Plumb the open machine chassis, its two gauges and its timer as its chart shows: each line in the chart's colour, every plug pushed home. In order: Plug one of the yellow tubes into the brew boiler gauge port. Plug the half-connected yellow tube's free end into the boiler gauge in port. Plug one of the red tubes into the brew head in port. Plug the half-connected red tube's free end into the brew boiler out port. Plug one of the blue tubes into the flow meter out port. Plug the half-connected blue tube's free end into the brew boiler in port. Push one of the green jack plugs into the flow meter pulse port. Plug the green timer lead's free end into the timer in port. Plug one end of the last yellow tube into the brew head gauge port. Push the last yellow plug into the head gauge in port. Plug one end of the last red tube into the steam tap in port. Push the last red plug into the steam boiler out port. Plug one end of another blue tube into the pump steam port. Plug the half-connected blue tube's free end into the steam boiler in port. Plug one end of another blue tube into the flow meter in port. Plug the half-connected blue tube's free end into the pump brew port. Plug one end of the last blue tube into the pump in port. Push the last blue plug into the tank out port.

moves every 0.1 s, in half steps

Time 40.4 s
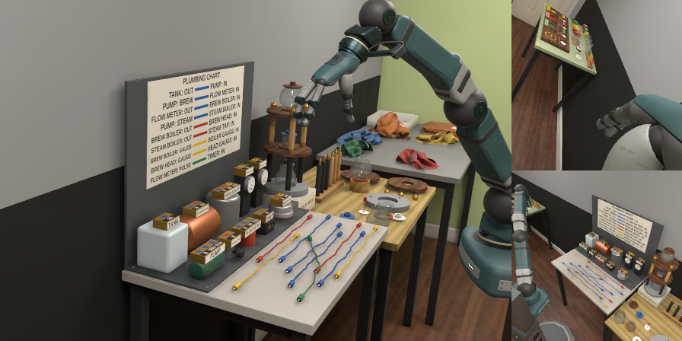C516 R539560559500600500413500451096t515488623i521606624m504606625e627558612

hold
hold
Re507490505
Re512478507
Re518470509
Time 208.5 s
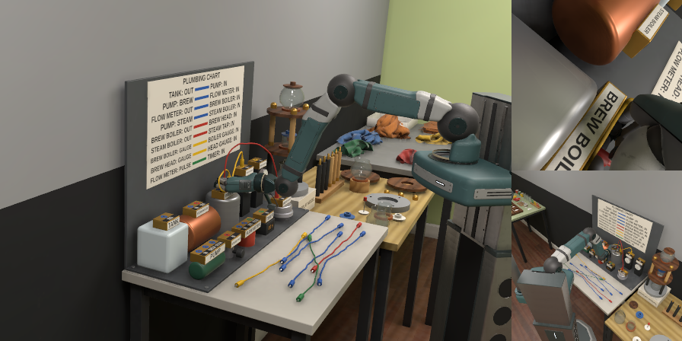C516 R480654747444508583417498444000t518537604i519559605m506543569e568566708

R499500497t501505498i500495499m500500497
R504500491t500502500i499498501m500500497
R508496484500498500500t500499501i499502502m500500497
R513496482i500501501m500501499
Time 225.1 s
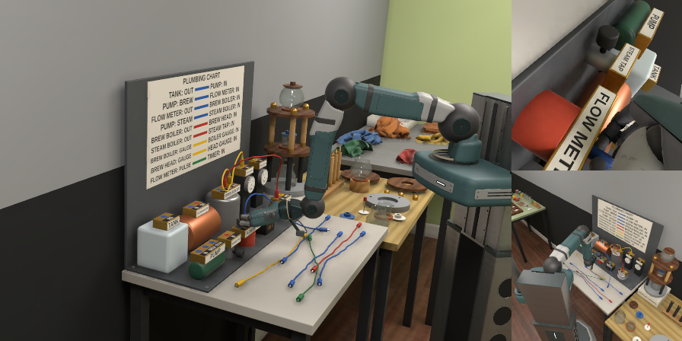C516 R499675713436531571426501433000t514537604i518559608m507545563e565567695

R507524505501500496500
R506520502
R502510501
R499502497
R497496497501498498500
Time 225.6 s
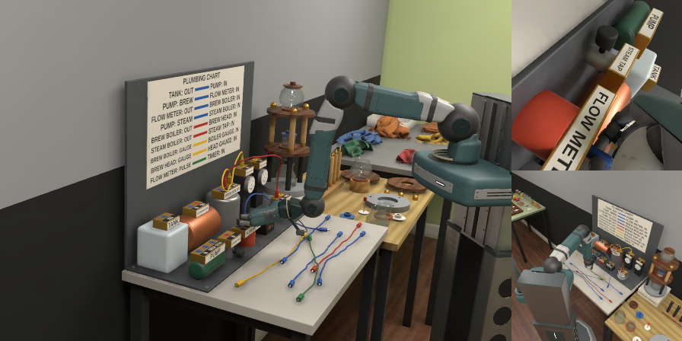C516 R499674713436531570426502432000t516537605i518558608m507545563e565566694

R497494497
hold
Rt504522485i505477482
R499496497t504524482i506475480
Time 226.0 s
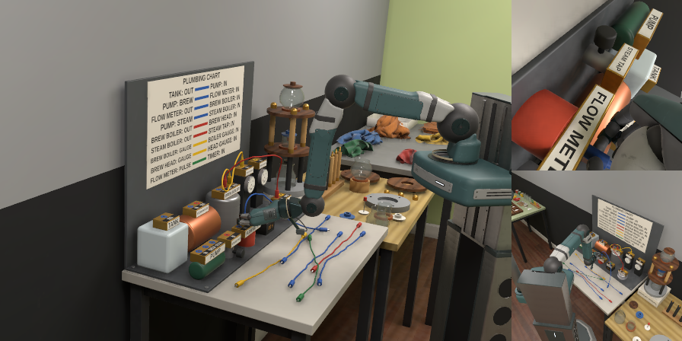C516 R499674713436531570427503432000t517536605i519557608m507545563e565565694

hold
Rt502514492i503486491
Rt500501500i500499500
Rt500498500i500502500
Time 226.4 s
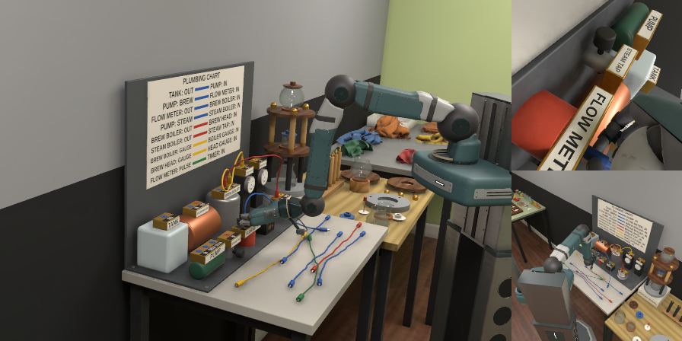C516 R499674712436531570427503432002t516535606i518558609m507545563e565565694

R497498501t500496501i500504500
Rt500491500i499509499m500499503
Rt500491500i499509499m500499506
Rt500494500i499505500
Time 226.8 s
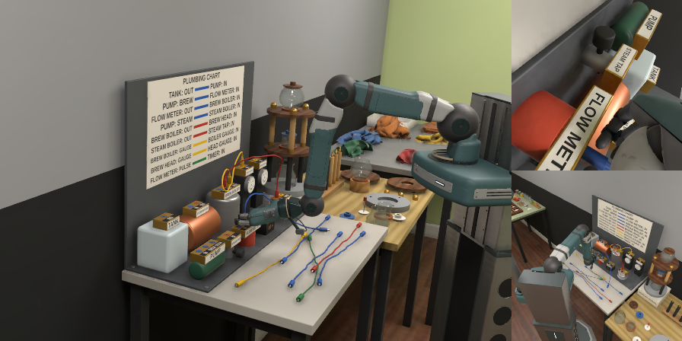C516 R498674712436531570427503432015t517525606i517567608m507544567e565565694

Rt501500500i500501500m500500506
Rm500500505
Rm500499505
R506498496t500501500
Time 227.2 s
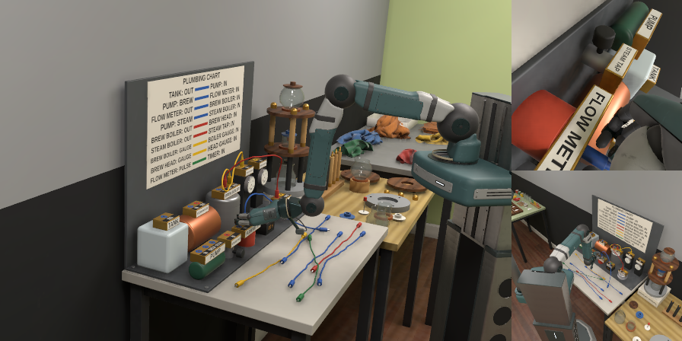C516 R498674712436531570427502432014t517526606i517567608m507544573e565565694

R514496486500498500500
R525492480500496500500
R534492479
R548488482500498500500
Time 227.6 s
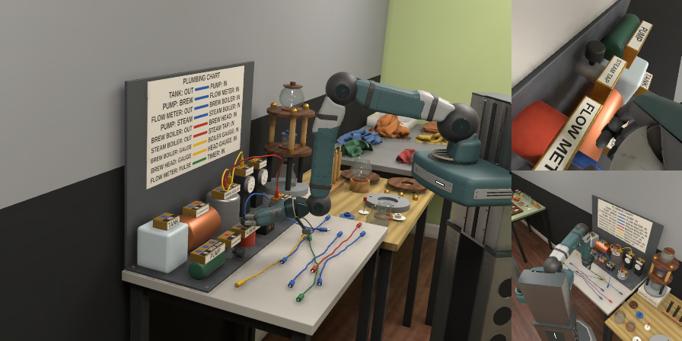C516 R504672708435531569428502430014t517527606i517567608m507543574e565563692

R566484484500498500500
R583484489503498493500
R594486500508500479500
R591494515512500464500
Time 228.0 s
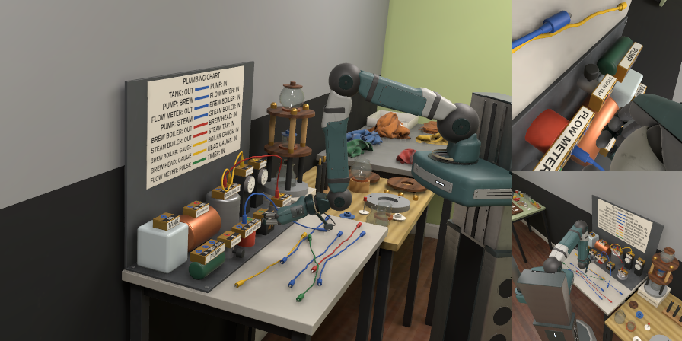C516 R521669707437535569430511430014t517527606i517567608m507543574e567557692

R572502530514498452500
R553508540513498443500
R542512546512496440500
R539514549510494440500
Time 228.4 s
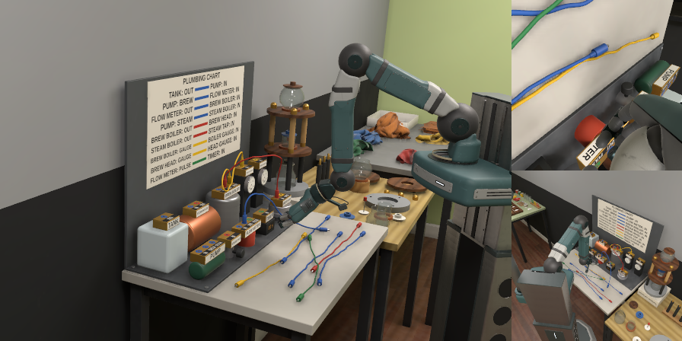C516 R533672714452551572443544431014t517527606i518567608m507543574e573543696

R537514548506494440500
R537512548501492441500
R537512548499490440500
R536514550495490440500
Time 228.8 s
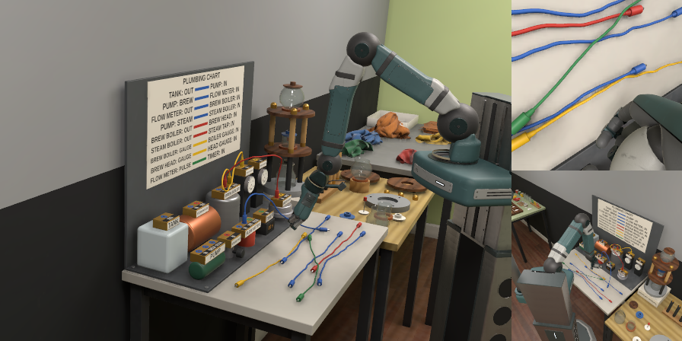C516 R542675723472566570470563428014t517527606i518567608m507543574e579535701

R536514550491488441500
R536514552488488442500
R538516553483488442500
R538516553478488445500
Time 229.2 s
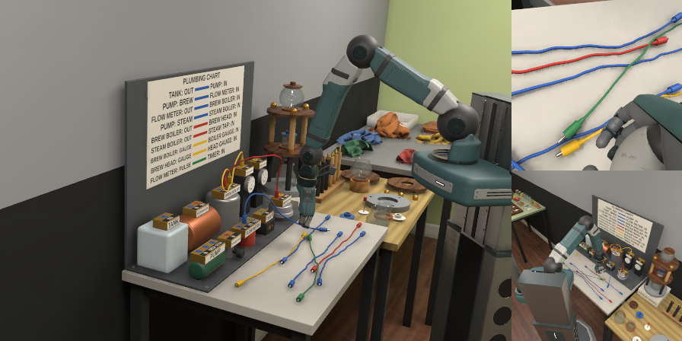C516 R551679733495579561503561421014t517527606i518567608m507543574e580537709

R538516553473488447500
R536516552470488450500
R536518550465488450500
R532520544465492457500
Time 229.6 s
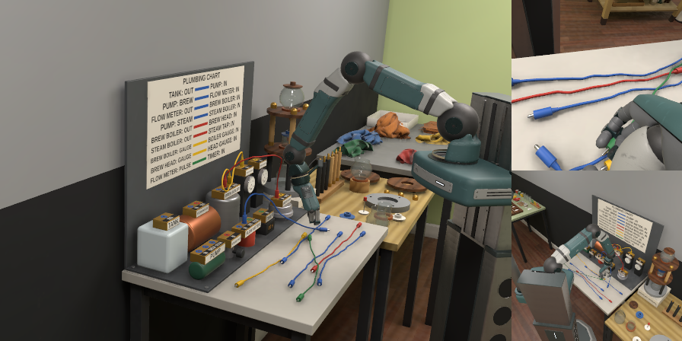C516 R560682743521588542528536411014t517527606i518567608m507543574e579550720

R526522538469494464500
R522526528474496473500
R516534519479498481500
R510536512487498489500
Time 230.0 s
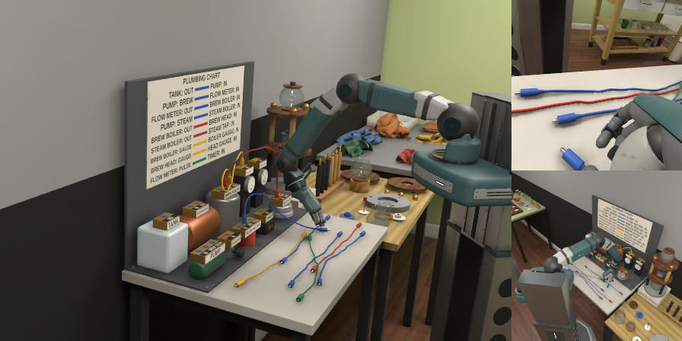C516 R565689749535590527535514407014t517527606i518567608m507543574e578568728

R505530504
R501520498499500497500
hold
hold
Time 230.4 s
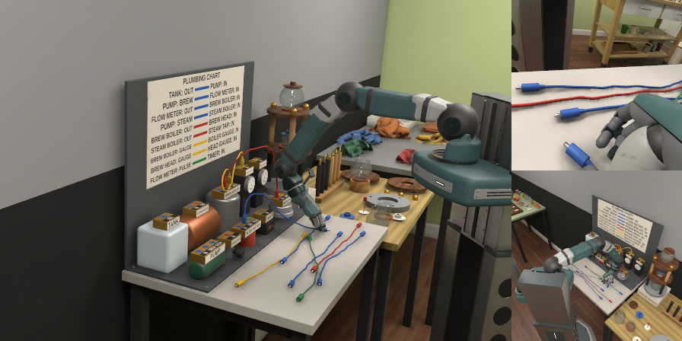C516 R565692749537589526536512407014t517527606i518567608m507543574e578574730

hold
R500500500
R506502502499500502500t500502499i500497499
R513506505498498506500t501512496i502489495m500500498
R517512506498498506500t500504499i500496499m499500500
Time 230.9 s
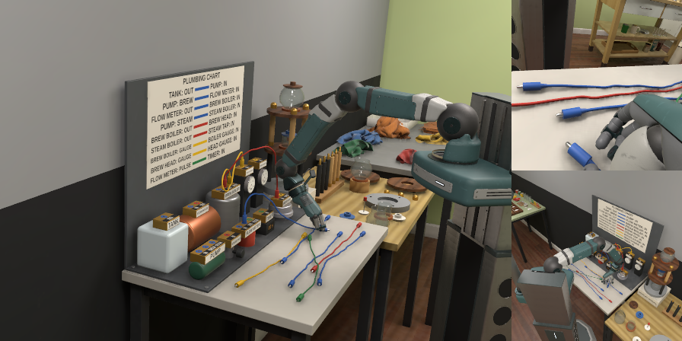C516 R566693749535590525536512407008t518530605i518563606m507543573e579573730

R515516506t501513495i502489495m500500498
R510518502499500502500t500498501i500499501m500500501
R504518501t500495503i499504503
R500514500t499492504i498508505
